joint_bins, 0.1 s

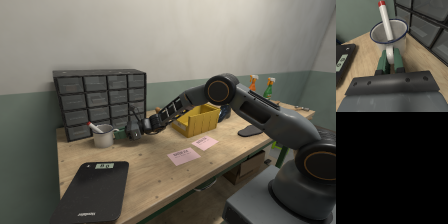R joints -21 59 76 113 48 43, 647 365 947, 39 89 -26, 92 -40 0, 13. Torso joints 512. Camera 21 543 1317, 75 -55 -38, -57 -82 5

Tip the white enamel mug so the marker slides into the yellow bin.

128 128 128 128 128 128 3 128
